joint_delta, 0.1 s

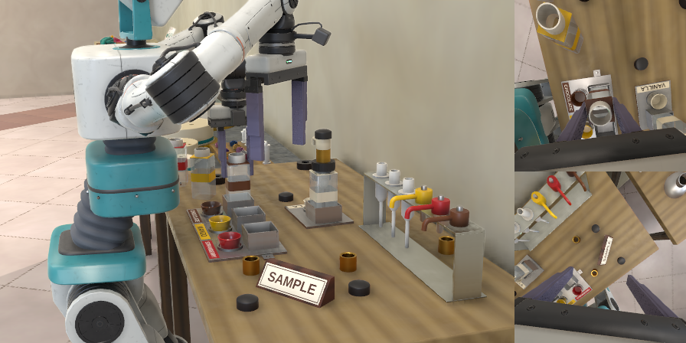R joints 151 78 -116 125 -60 111 -83, 290 -340 1092, 0 0 -100, -74 -67 0, 128. L joints 112 35 -106 132 101 -76 3, 302 109 932, 0 0 -100, 100 0 0, 55. Torso joints 342. Base. Camera -24 -1520 1364, 22 94 -25, 97 -23 -3

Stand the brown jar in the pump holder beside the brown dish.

L486497488503476510507492 B500500500
